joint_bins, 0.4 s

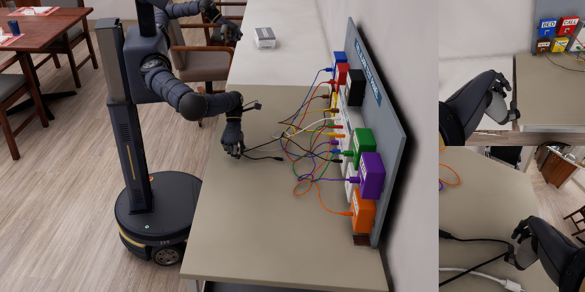R joints 104 70 -127 128 -115 106 4, 369 -417 14, 23 -13 -97, -49 -87 0, 6, tips 18 31 106, 18 62 108, 6 43 72, -10 40 63, -22 40 56. L joints 105 88 -85 132 90 -60 62, 437 251 224, 4 -50 -87, -100 -7 0, 13, tips 17 -27 107, 17 -67 107, 6 -43 74, -10 -40 66, -21 -39 59. Torso joints 596. Base. Camera 173 -1664 941, 7 82 -57, 99 -12 -4

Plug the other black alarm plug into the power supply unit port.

145 131 142 129 144 146 114 64 128 119 127 128 135 127 128 128 128 128 128 130 129 128 129 128 128 128 128 128 128 128 35 128 128 128 128 128 128 128 128 128 128 128 128 128 128 128 128 128 128 128
